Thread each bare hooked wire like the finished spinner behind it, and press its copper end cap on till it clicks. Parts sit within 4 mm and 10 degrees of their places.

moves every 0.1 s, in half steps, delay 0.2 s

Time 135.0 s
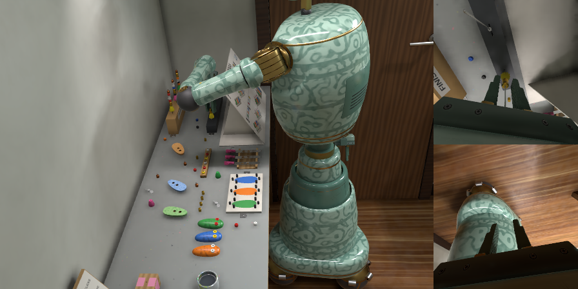C534 R618850699497593463600500491030e629727715 L464744675500600500580499440023e450688604

L499440497e489472498
L496416486500498500500
L494412471499494502500
L485436438496488502500
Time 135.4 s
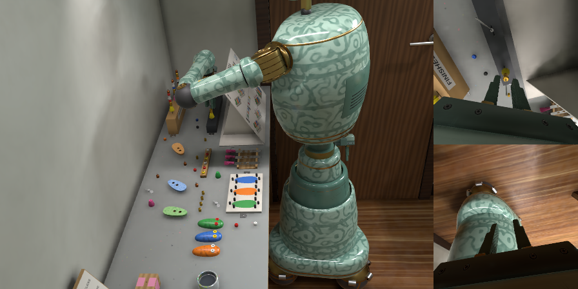C534 R618850699497593463600500491030e629727715 L464737674500600500580500440023e449685604

L480470407496484502500
L477492389495482501500
L476498386495480501500
L477502389495480501500
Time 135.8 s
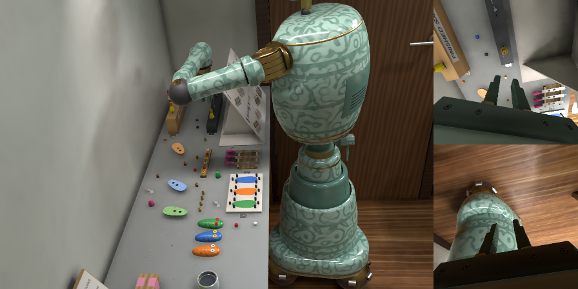C534 R618850699497593463600500491030e629727715 L461725660498600499585501448023e446676593

L477502389495480501500
L478502387495480501500
L476502386495480501500
L478502387493480500500
